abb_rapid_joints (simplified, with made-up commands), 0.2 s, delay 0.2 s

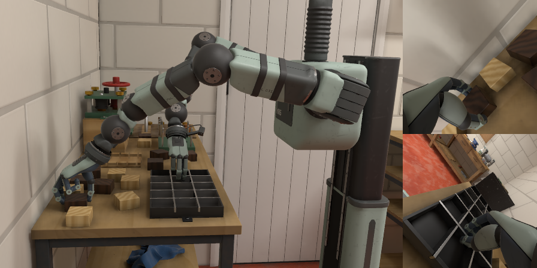R joints 119 29 34 115 3 -14 -98, 412 -55 26, 3 6 -100, -3 100 6, 0, tips 13 34 105, 20 46 105, 5 46 105, -9 36 47. L joints 108 0 31 62 33 -4 -8, 680 108 26, 1 0 -100, -99 -12 -1, 48, tips 13 -9 104, 20 -69 105, 6 -69 105, -8 -35 47. Torso joints 716. Base. Camera 489 1058 404, -12 -97 -22, -99 11 3
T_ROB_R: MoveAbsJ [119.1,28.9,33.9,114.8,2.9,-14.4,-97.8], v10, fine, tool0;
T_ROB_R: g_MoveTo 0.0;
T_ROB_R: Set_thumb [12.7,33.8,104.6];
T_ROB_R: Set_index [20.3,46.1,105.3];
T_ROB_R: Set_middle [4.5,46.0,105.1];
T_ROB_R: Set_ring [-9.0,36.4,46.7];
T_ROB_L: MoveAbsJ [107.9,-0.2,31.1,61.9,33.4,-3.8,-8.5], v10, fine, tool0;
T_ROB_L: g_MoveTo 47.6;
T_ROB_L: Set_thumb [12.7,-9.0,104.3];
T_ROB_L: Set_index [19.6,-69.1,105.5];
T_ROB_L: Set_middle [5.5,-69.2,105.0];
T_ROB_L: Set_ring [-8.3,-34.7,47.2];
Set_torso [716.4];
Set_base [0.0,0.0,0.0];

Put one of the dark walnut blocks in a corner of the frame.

T_ROB_R: MoveAbsJ [119.2,28.9,33.9,114.9,2.9,-14.4,-97.7], v10, fine, tool0;
T_ROB_R: g_MoveTo 0.1;
T_ROB_R: Set_thumb [12.6,35.8,104.6];
T_ROB_R: Set_index [20.3,45.1,105.3];
T_ROB_R: Set_middle [4.5,45.0,105.1];
T_ROB_R: Set_ring [-9.0,36.5,46.7];
T_ROB_L: MoveAbsJ [110.4,0.2,31.4,63.4,34.1,-4.8,-8.5], v50, fine, tool0;
T_ROB_L: g_MoveTo 32.3;
T_ROB_L: Set_thumb [13.7,-24.0,103.3];
T_ROB_L: Set_index [19.6,-61.1,104.5];
T_ROB_L: Set_middle [4.5,-62.2,104.0];
T_ROB_L: Set_ring [-8.3,-35.7,47.3];
Set_base [0.0,0.1,0.0];
